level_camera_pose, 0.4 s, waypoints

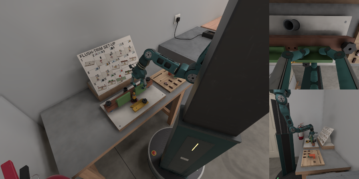R 10 612 617, 3 100 -4, 99 -2 17, 34, tips 0 -25 153, 22 13 152, -22 12 152. Base. Camera 709, -3 72 69, 100 5 0
R503653404503600496599498517034t500500500i500500500m500500500 B500500500

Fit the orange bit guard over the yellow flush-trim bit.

R504643405503600496599498517034t500499500i501501500m499501500
